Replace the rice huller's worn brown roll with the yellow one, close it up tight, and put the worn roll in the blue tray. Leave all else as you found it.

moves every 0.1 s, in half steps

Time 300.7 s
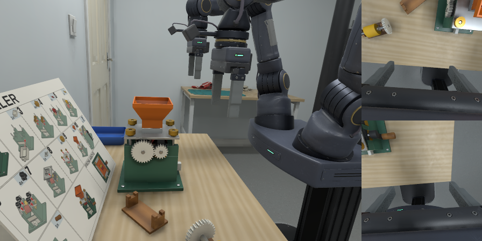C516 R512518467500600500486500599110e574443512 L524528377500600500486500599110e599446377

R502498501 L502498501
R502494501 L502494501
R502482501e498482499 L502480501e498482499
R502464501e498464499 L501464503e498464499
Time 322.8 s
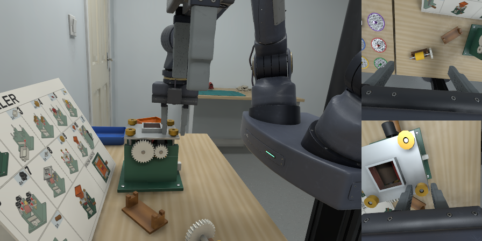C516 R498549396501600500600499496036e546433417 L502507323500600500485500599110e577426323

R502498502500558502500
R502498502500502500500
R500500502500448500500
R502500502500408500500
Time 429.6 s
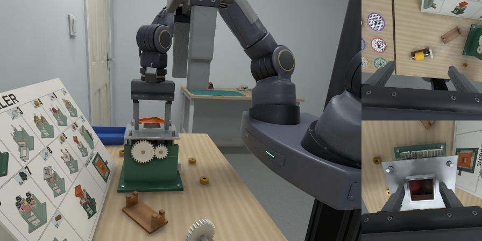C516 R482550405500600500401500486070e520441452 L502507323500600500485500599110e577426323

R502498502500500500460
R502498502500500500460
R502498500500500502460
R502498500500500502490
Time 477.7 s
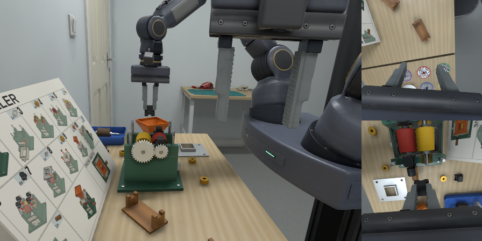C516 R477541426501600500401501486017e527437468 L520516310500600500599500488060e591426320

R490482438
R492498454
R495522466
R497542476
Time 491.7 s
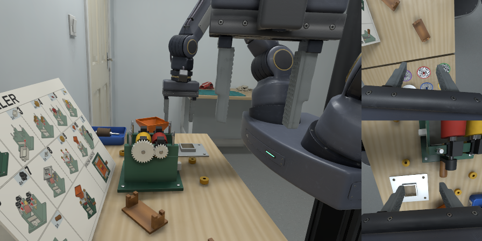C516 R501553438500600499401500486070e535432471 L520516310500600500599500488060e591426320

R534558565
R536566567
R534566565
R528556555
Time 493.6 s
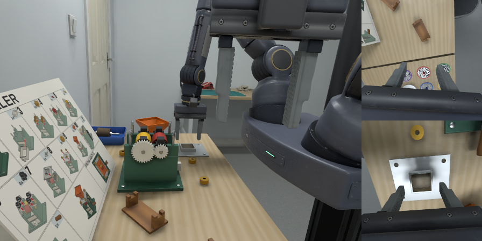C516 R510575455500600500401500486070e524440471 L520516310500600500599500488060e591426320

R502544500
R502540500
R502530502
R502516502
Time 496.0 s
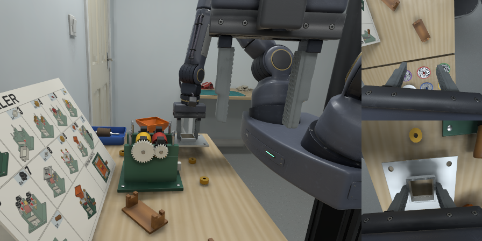C516 R509571453500600500401500486053e527438473 L520515310500600500599500488060e591426320

R485400471
R483404467
R483414465
R483436467
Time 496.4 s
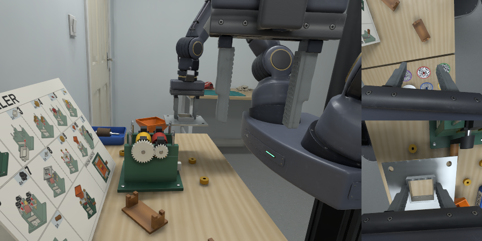C516 R506550447500600500401500486053e542430478 L520516310500600500599500488060e591426320

R483456469
R476466457
R468468441
R459480423
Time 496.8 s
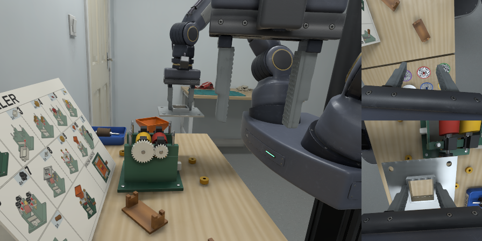C516 R501543439500600500401500486053e542429475 L520515310500600500599500488060e591426320

R453492414
R449498408500500502500
R451498408
R455498414
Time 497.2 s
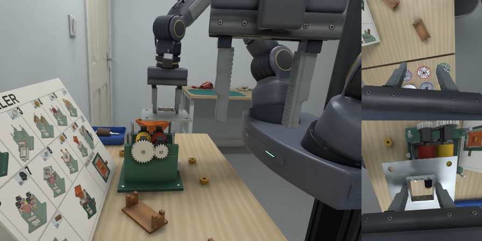C516 R489542417500600500401500486053e529434464 L520516310500600500599500488060e591426320

R459498423
R472504447
R485508473
R496506490
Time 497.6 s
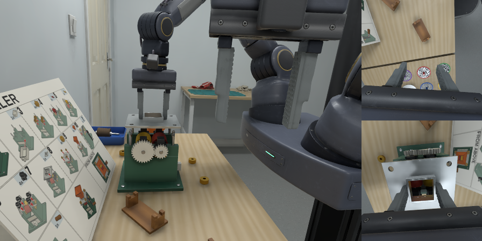C516 R483543405500600500401500486053e522439456 L520516310500600500599500488060e591426320

hold
hold
hold
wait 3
R500496504
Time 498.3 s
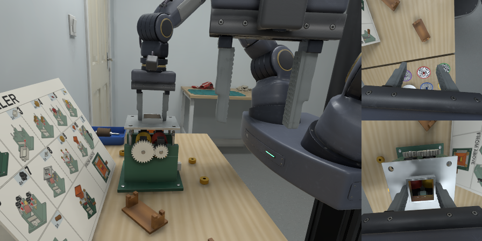C516 R482543405500600500401500486053e522439455 L520516310500600500599500488060e591426320

hold
R502496502
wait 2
R502500502
R502504500
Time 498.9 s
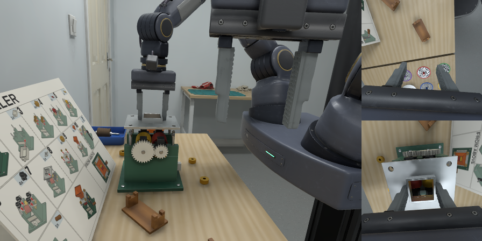C516 R482543405500600500401500486053e522439455 L520516310500600500599500488060e591426320

R502508500
R502508502
R502508502
R502508502
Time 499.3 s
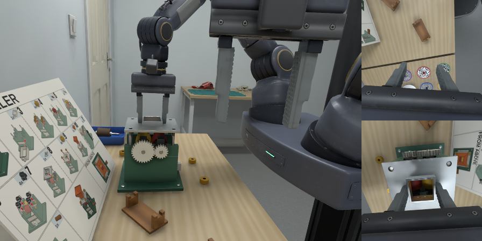C516 R482545405500600500401500486053e521440455 L520516310500600500599500488060e591426320

R502508502
R500508502
R500508502
R502508502
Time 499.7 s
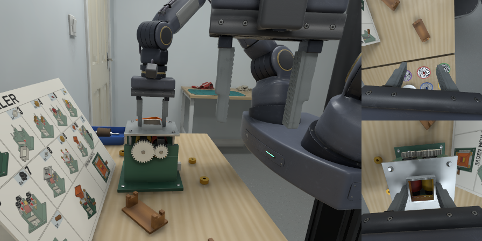C516 R482548405500600500401500486053e520441454 L520516310500600500599500488060e591426320

R502508500
R502496502
hold
hold
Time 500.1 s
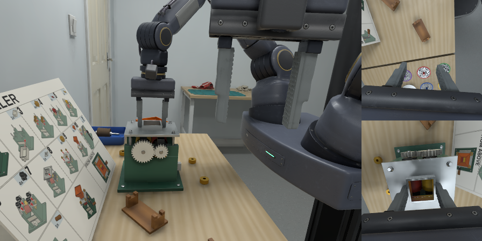C516 R482548405500600500401500486053e520441454 L520516310500600500599500488060e591426320

hold
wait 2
R500498500
hold
R502498498
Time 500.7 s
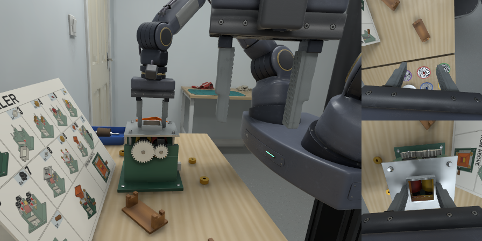C516 R482548405500600500401500486053e520441454 L520516310500600500599500488060e591426320

R502498500
R502500500
R502502502
R502504502
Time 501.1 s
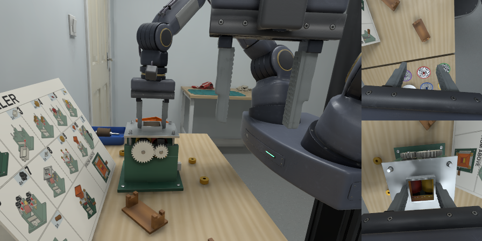C516 R482549405500600500401500486053e520441454 L520516310500600500599500488060e591426320

R502504502
R500504500
hold
hold
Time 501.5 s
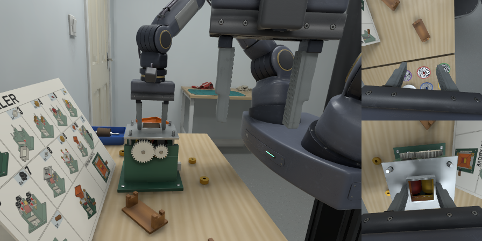C516 R482550405500600500401500486053e519442453 L520516310500600500599500488060e591426320

R502498502500500500516
R502500502
hold
hold
hold
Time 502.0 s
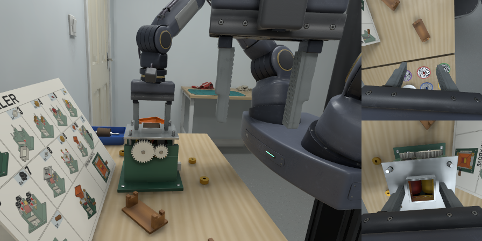C516 R482550405500600500401500486069e519442453 L520516310500600500599500488060e591426320

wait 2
R502490502
R502476502500500500468
R498466504
R492464510
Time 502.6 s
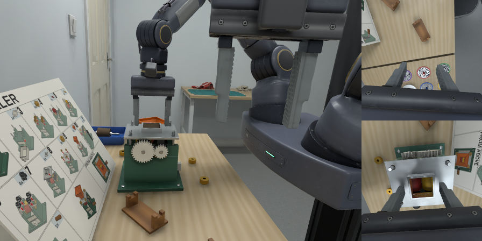C516 R482546405500600500401500486069e521440454 L520516310500600500599500488060e591426320

R479474529
R464492547
R448506564
R441516572
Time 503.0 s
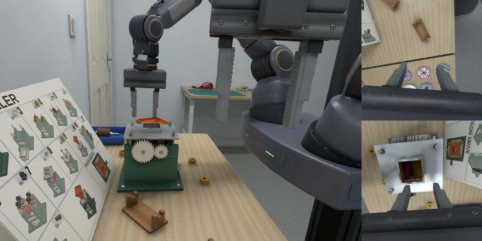C516 R474544414500600500401500486038e520441460 L520516310500600500599500488060e591426320

R442530570
R448550566
R456568558
R460576549
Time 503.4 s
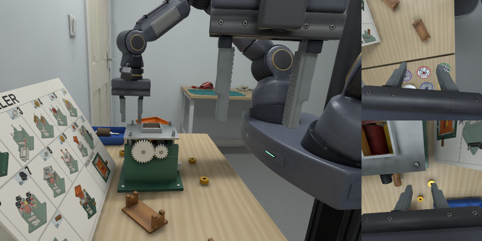C516 R463554427501600500401501486037e514448465 L520516310500600500599500488060e591426320

R466578543
R469576539
R475562531
R483542523
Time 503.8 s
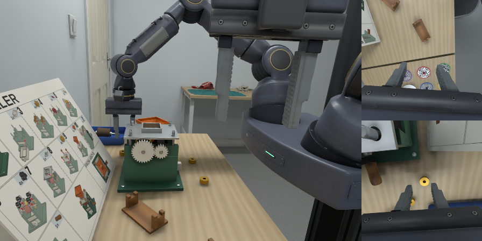C516 R456570436501600500401501486037e506459466 L520516310500600500599500488060e591426320

R490522512
R498508506
hold
hold
hold
